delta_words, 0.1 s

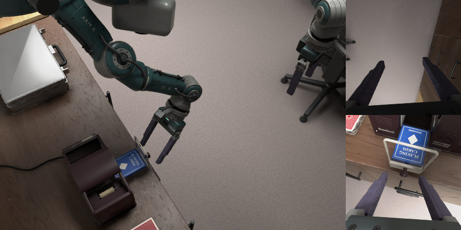R -55 911 464, -46 79 -42, -67 0 74, 65. L 354 732 587, 0 100 -4, -70 -3 -71, 80. Camera 1797, 1 84 54, 100 -1 0

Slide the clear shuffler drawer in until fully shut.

R right 0 tipaway 0 close 5 L right 0
